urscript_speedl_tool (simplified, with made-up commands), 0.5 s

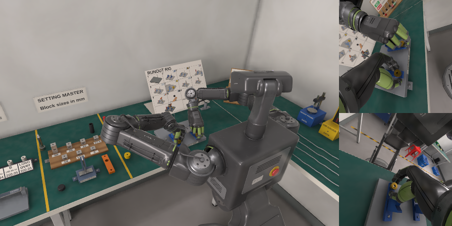R 173 834 1011, 1 100 -1, 26 -1 -97, 29, tips 16 25 124, 24 69 125, 7 69 126, -10 41 66, -21 39 59. L 67 835 951, 0 100 0, -48 0 -88, 30, tips 15 -24 124, 24 -70 126, 6 -70 125, -10 -40 66, -21 -39 60. Base. Camera 882, 1 57 82, 100 -2 0

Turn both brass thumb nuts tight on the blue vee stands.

right: speedl(in_tool([0.000, -0.001, 0.000, 0.00, -0.01, -0.51]), a=5)
right: rq_move(177)
right: set_thumb([-0.004, 0.004, 0.000])
right: set_index([0.000, -0.005, 0.000])
right: set_middle([0.000, -0.006, 0.000])
right: set_ring([0.000, 0.000, 0.000])
right: set_little([0.000, 0.000, 0.000])
left: speedl(in_tool([0.001, -0.003, 0.000, 0.00, 0.01, -0.02]), a=5)
left: rq_move(179)
left: set_thumb([0.001, -0.005, 0.000])
left: set_index([0.000, 0.008, 0.000])
left: set_middle([0.000, 0.004, 0.000])
left: set_ring([0.000, 0.000, 0.000])
left: set_little([0.000, 0.000, 0.000])
set_base([0.000, 0.000, -0.002])
